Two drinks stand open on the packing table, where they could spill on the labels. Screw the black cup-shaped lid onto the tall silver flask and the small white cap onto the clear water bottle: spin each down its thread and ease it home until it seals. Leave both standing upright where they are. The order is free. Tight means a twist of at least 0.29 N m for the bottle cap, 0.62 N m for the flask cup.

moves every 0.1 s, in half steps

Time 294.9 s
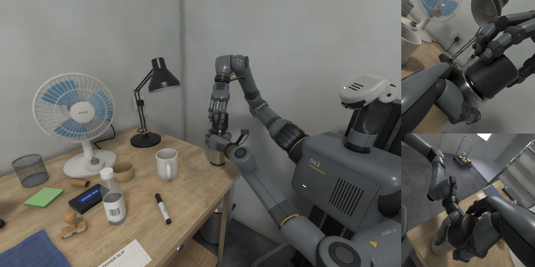C525 R525566437501600501480501402079t517499623i528594625m506594625r483594621e581576496 L522588440516507598599499484045t516491623i526429625m506431625r485425621e578605312

R499500502500460500500
R500500502
R502500501500500500500
hold
Rt500506500i500495500m500495500r500495500
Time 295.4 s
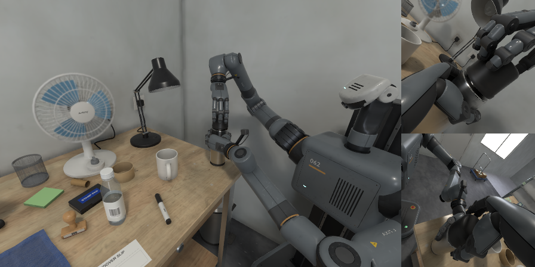C525 R525566437501600500498500400079t517499623i528594625m506594625r483594621e579574496 L522588440516507598599499484045t516491623i526429625m506431625r485425621e578605312

hold
Rt500506500i500495500m500495500r500495500
Rt500506500i500495500m500501500r500495500
Rt500506500i500495500r500495500
Rt500506500i500499500r500495500
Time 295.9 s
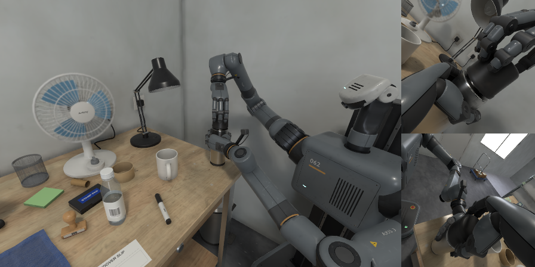C525 R525566437501600500497500400066t517507623i527587625m506591625r484587621e579574496 L522588440516507598599499484045t517491623i526429625m506431625r485425621e578605312

Rt500505500i500501500r500495500
Ri500497500m500499499r500499500
Rt501518499i499487500m500494500
Rt502532494i498479498m500490499
R500500498500512500500t503538491i498476497m500488499e502506501
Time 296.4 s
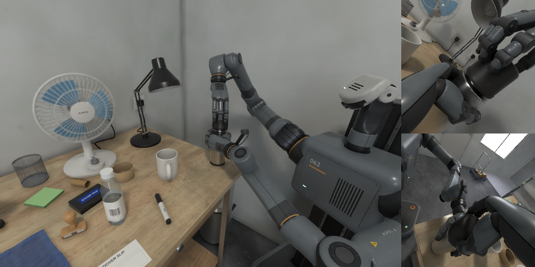C525 R525566437501600501497501400059t517513624i527587625m506591625r484584621e579574496 L522588440516507598599499484045t517491623i526429625m506431625r485425621e578605312

R500500498500536500500t504538490i498474497m500487499
R500500498500554500500i498474496m500486498r500498500
R500500498500560500500
R500500498500548502500e522512505
R498500499500526502500
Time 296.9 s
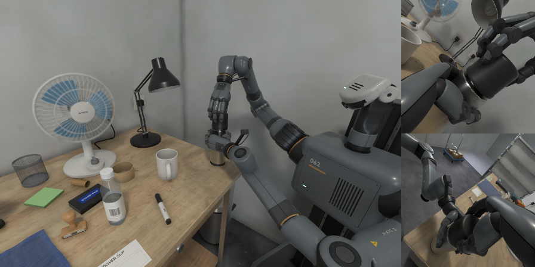C525 R525566436501600501457501410058t516514624i527586625m506590624r484582621e585577497 L522588440516507598599499484045t517491623i526429625m506431625r485425621e578604312

hold
hold
hold
Rt502522496i499485499m500492499
Rt500502500i500499500m500499500
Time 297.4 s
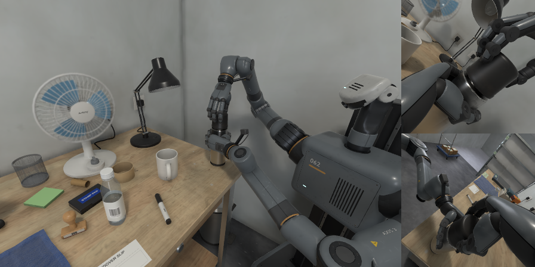C525 R525566436501600501453501412059t516513624i527586625m506590624r484582621e585578497 L522588440516507598599499484045t517491623i526429625m506431625r485425621e578604311

Rt500499500i500501500m500501500r500501500
Rt500499500i500502500m500502500r500502500
Rt500499500i500502500m500503500r500503500
Rt500499500i500502500m500503500r500504500
Rt500491499i501507500m500507500r499508500
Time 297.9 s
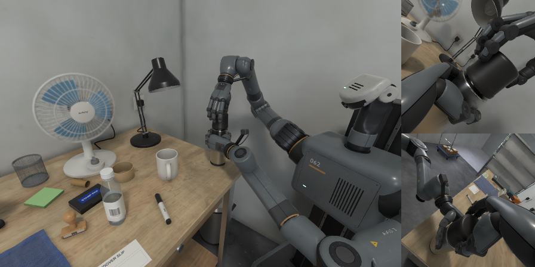C525 R525566436501600500453501412065t517510624i527589625m506593625r484584621e585578497 L522588440516507598599499484045t517491623i526429625m506431625r485425621e578604312

Rt500485499i501509500m500508500r499509500
Rt500489500i501506500m500505500
Rt500496500i500501500m500501500
R500500500500486500500t500502500i500497500m500497500
R500500500500456500500m500496500
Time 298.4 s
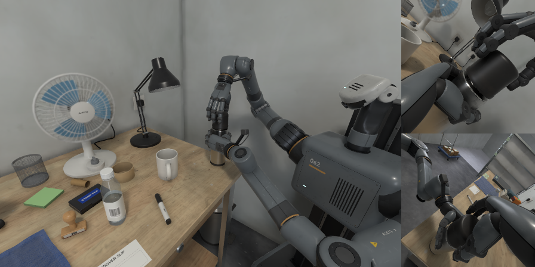C525 R525566436501600500457501410083t517498623i528596625m506599625r483594621e585578497 L523588440516507598599499484045t517491623i526429625m506431625r485425621e578605312

R500500500500434498500m500495500
R500500498500426498500 Lt500470497r501507499
R500500498500438500500
R500500500500468500500
R500500500
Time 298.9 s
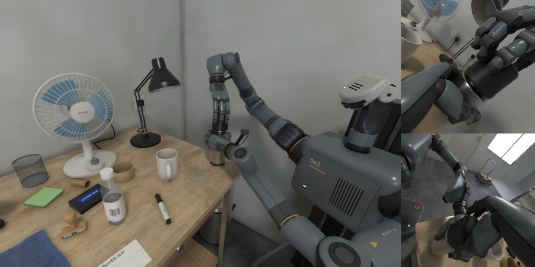C525 R525566436501600501508501400079t517499623i528594625m506595625r483594621e577573495 L522588440516507598599499484045t516491623i526429625m506431625r485425621e578605312

hold
hold
Rt500506500i500495500m500495500r500495500
hold
Rt500506500i500495500m500495500r500495500
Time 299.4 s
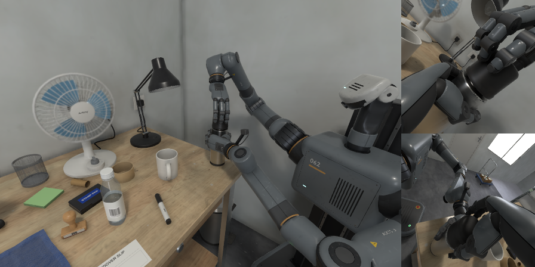C525 R525566436501600501508501400073t517502623i528591625m506592625r483591621e577573495 L522588440516507598599499484045t516491623i526429625m506431625r485425621e578605312

Rt500506500i500495500m500495500r500495500
Rt500506500i499495500m500495500r500495500
Rt500505500i500495500m500495500r500495500
Rt500500501i500495500m500501500r500495500
Rt500507500i500497500m500498500
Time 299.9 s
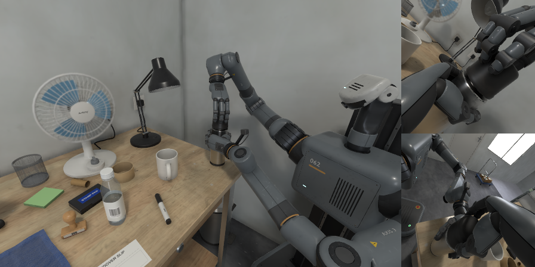C525 R525566436501600501507501400062t517507623i527585625m506587625r484583621e577573495 L522588440516507598599499484045t516491623i526429625m506431625r485425621e578605312

Rt501525497i499488499m500493499
Rt503541491i498480497m500488498
R500500500500504500500t504544488i498476496m500486497
R502500500500514500500t505544488i498474496m500484497r500499500e505512503
R502500500500522500500m500483497r500497500
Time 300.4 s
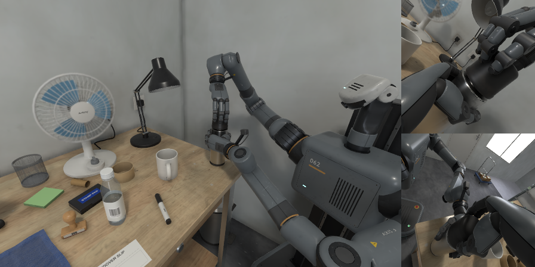C525 R525566436501600501503501400058t515511623i527584625m506587625r484581621e577574495 L522588440516507598599499484045t516491623i526429625m506431625r485425621e578605312

R501500498500526500500
R500500498500526500500
R500500498498526500500r500494499
R500500498498526500500
R500500500500526500500
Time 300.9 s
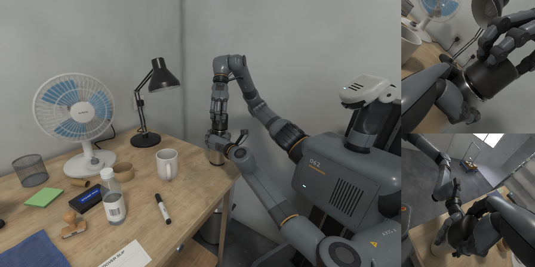C525 R525566436501600500481501402058t515511624i527584625m506587625r485578621e581576496 L522588440516507598599499484045t516491623i526429625m506431625r485425621e578605311

R500500500500524500500
R500500498500524502500
R500500498500526502500 Lt502471497
R500500500498526500500
R500500500498524500500
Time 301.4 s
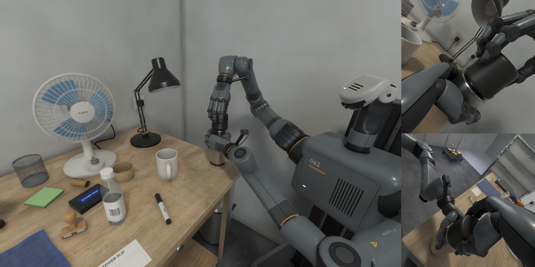C525 R525566435501600500456501410058t516511624i527584625m506587625r485578621e585577497 L522588440516507598599499484044t516491623i526429625m506431625r485425621e578605312

R500500498500524500500t506544487r500497500e507508502
R500500498500526500500
R500500498500526500500
R500500500500526502500
R500500500500526502500
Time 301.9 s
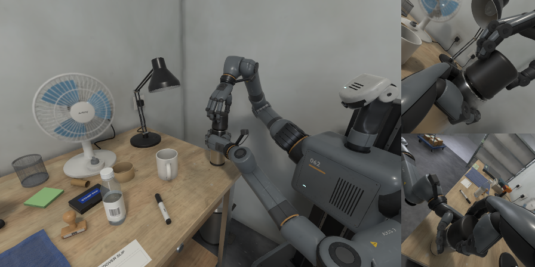C525 R525566435501600500436501423058t517511624i527584625m506587625r485578621e587578498 L522588440516507598599499484044t516491623i526429625m506431625r485425621e578605312

R498500499500524500500
R498500499500524500500
R498500499500526500500
R500500498500526500500i498473495r500498500
R498500499500526502500
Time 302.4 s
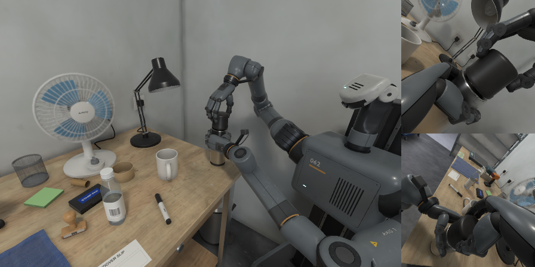C525 R524566435502600500420501441058t517511624i527584625m506587625r485578621e589577498 L522588440516507598599499484044t516491623i526429625m506431625r485425621e578605312

R498500499500526502500
R498500499498524500500e500502500
R498502499500524500500
R498500499500526500500
R498500499500526502500
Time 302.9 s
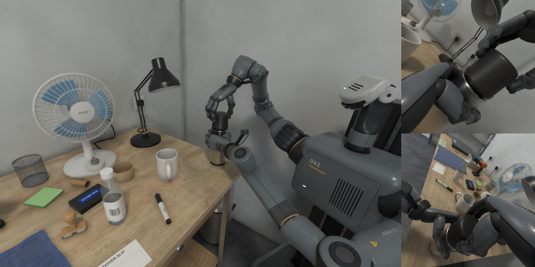C525 R524566435502600499408501461058t517511624i527584625m506587625r485578621e589576498 L522588440517507598599499483044t516491623i526429625m506431625r485425621e578605312

R498502499500526502500
R498502499500526500500
R496502499500526500500
R496502501500526500500t509544487i498475496r500496499
R496502501500524502500
